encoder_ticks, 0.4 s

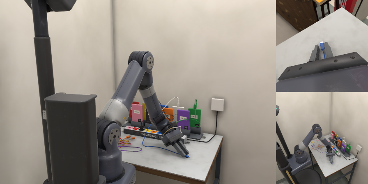R joints 21 50 100 -63 59 -35, 357 -295 17, -35 -68 -64, -89 45 0, 21. Torso joints 494. Base. Camera -804 -391 590, 94 27 -22, 27 -96 -1
2286,2615,3189,1332,2718,1646,21,494,0,0,2048

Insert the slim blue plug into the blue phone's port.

2289,2619,3190,1327,2715,1650,0,494,0,0,2048
